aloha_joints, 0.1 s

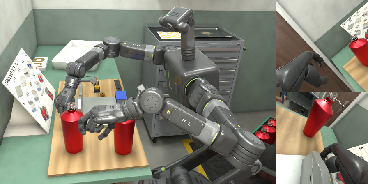R joints 107 21 -99 78 99 -46 -3, 609 15 57, 2 1 -100, 54 84 2, 0, tips 12 55 115, 23 58 124, 10 60 124, -10 42 57, -22 41 51. L joints 120 90 -85 115 82 -53 20, 512 399 238, 42 -8 -91, -89 15 -42, 40, tips 15 -19 124, 24 -75 126, 7 -74 125, -10 -40 66, -21 -39 59. Torso joints 175. Base. Camera 537 1122 762, -19 -87 -46, -98 20 5
[2.088, 1.564, -1.476, 2.002, 1.429, -0.925, 0.354, 0.42, 0.015, -0.019, 0.124, 0.024, -0.075, 0.126, 0.007, -0.074, 0.125, -0.010, -0.040, 0.066, -0.021, -0.039, 0.059, 1.859, 0.373, -1.728, 1.353, 1.720, -0.810, -0.044, 0.00, 0.012, 0.055, 0.115, 0.023, 0.058, 0.124, 0.010, 0.060, 0.124, -0.010, 0.042, 0.057, -0.022, 0.041, 0.051, 0.175, 0.000, 0.000, 0.000]

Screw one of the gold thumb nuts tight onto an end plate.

[2.086, 1.558, -1.479, 1.997, 1.426, -0.924, 0.356, 0.42, 0.015, -0.019, 0.124, 0.024, -0.075, 0.125, 0.007, -0.074, 0.125, -0.010, -0.040, 0.065, -0.021, -0.039, 0.060, 1.852, 0.381, -1.726, 1.347, 1.725, -0.813, -0.059, 0.35, 0.015, 0.019, 0.124, 0.024, 0.074, 0.126, 0.008, 0.074, 0.126, -0.010, 0.040, 0.063, -0.021, 0.039, 0.058, 0.175, -0.001, 0.000, -0.001]
